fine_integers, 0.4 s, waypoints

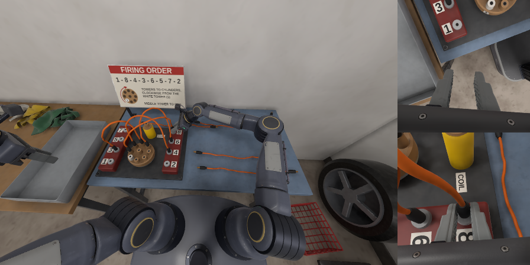R 533 176 89, 0 71 -70, 100 0 -1, 17. L 217 499 312, 18 -9 -98, -43 -90 0, 28. Base. Head 3 53. Camera 46 5 701, 60 3 -80, 5 -100 0
53303,17630,8930,-17596,-17504,-7265,1735,21710,49907,31210,30072,-6819,3093,2811,0,0,0,487,9208

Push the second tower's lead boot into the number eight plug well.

53303,17630,7730,-17592,-17566,-7077,25,21711,49942,31181,30071,-6819,3083,2811,5,-4,-1,479,9202
